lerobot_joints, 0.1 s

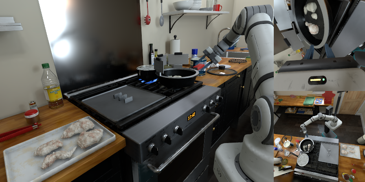R joints 106 50 60 47 78 -9, 26 -699 1083, 70 -16 -70, -64 30 -71, 38. Torso joints 536. Base. Camera 387 345 1331, 5 -93 -35, -100 -2 -7
{"j1.pos": 106.0, "j2.pos": 50.2, "j3.pos": 60.3, "j4.pos": 46.9, "j5.pos": 78.1, "j6.pos": -8.5, "grip.pos": 35, "t1.pos": 535.8, "forward.pos": 0.0, "left.pos": 0.0, "turn_left.pos": 0.0}

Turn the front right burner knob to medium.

{"j1.pos": 110.6, "j2.pos": 51.0, "j3.pos": 64.7, "j4.pos": 53.4, "j5.pos": 80.2, "j6.pos": -1.3, "grip.pos": 35, "t1.pos": 535.7, "forward.pos": 0.0, "left.pos": 0.0, "turn_left.pos": 0.0}
